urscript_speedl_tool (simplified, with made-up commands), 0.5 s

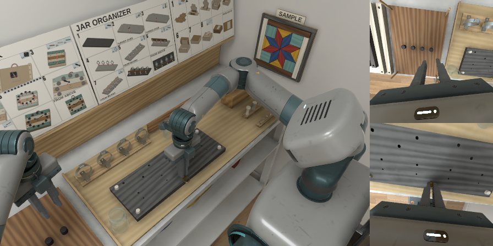R -9 833 622, 0 100 0, 72 0 69, 8. L -378 701 401, 0 100 0, 51 0 86, 31. Base. Camera 887, 0 68 73, 100 0 0

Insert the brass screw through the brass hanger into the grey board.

right: speedl(in_tool([0.000, 0.000, 0.005, 0.00, 0.00, 0.00]), a=5)
right: rq_move(255)
left: speedl(in_tool([0.000, 0.000, 0.000, 0.00, 0.00, 0.00]), a=5)
left: rq_move(193)
set_base([0.000, 0.000, 0.000])
